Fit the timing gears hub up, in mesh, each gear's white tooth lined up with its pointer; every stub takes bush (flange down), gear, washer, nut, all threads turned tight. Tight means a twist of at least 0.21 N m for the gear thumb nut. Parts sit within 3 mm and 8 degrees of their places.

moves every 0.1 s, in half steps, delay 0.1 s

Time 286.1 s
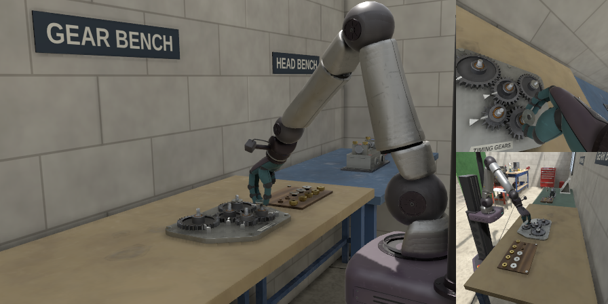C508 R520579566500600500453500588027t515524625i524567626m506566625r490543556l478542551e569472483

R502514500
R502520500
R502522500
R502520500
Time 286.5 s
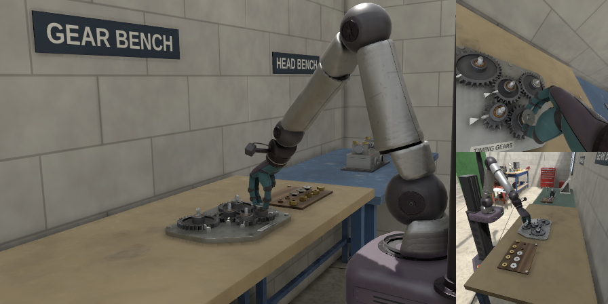C508 R520581566500600500453500588027t516524625i525567626m506566625r490543556l478542551e568473484

R502512498
hold
hold
R502502500
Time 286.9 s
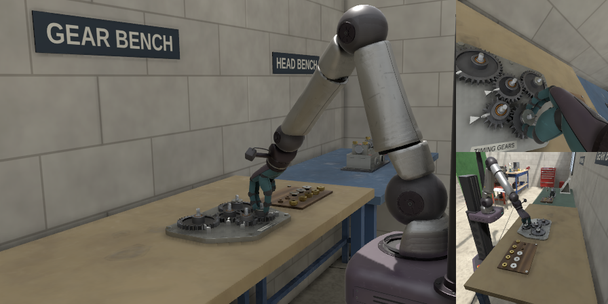C508 R520584566500600500453500588027t516524625i525567626m506566625r490543556l478542551e567473486

hold
Rt501512498
R502500500t500506499i499496499m500498499
R502498500t501500500i500501500m500500501
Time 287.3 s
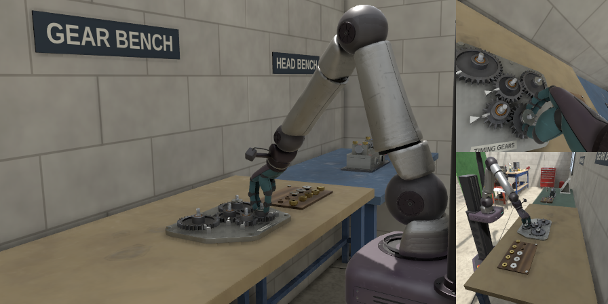C508 R520584566500600500453500588027t516524625i525567626m506566625r490543556l478542551e567473486

R502488500t500498500i500502500m500502500
R502470500t500496500i500504500m500504500
R505454505t500492499i500510499m500509499r500499502l500499501
R510446519t500494500i500508500m500508500r500498504l501497503
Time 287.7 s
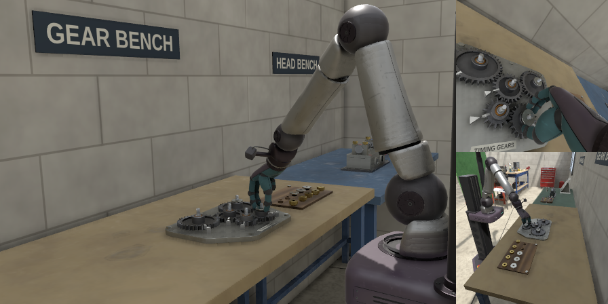C508 R520583566500600500453500588032t515522625i525569626m506568625r490543556l478542551e568473485

R524456545t500498500i499504500r500499503l500499504
R540472578m500501500r500499506l500499503
R553492604500502500500l501499505e494512563
R559504620r500499505
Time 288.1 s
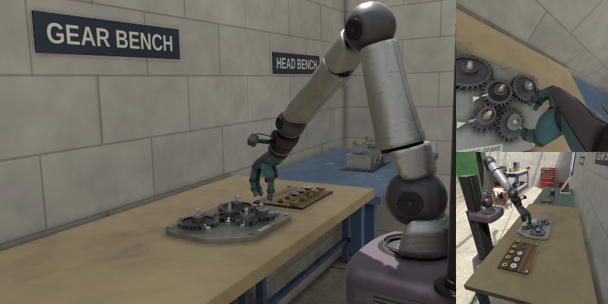C508 R523575572500600500453500588044t515517625i524577626m506576625r490541561l478540554e570472485

R562510626r500500502l501500504
R562512626r500500502l500500502
R564512625
R564512625500502500500
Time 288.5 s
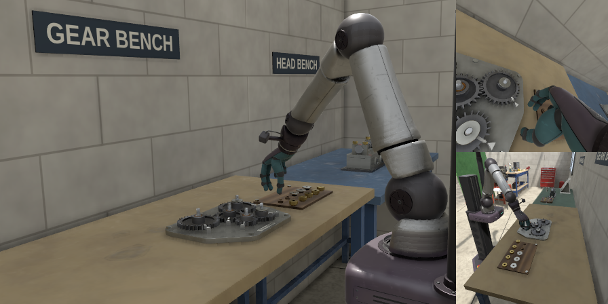C508 R533576593500600500453500588044t515517625i524577626m506576625r490540565l479539559e569476499

R564512625
R562512626502504500500
R561514624
R559514622
